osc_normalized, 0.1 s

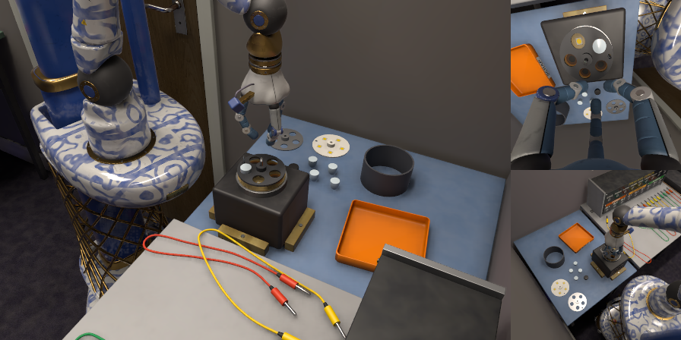R 360 187 968, 0 1 -100, -96 29 0, 28, tips 0 -22 147, 19 11 147, -19 11 147. Base. Camera 921 -311 1516, -58 49 -65, 65 76 -1

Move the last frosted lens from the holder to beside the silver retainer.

[0.012, -0.103, -0.029, 0.008, 0.001, 0.022, 0.60, 0.000, 0.000, 0.000, 0.000, 0.000, 0.000, 0.000, 0.000, 0.000, 0.000, 0.000, 0.000]
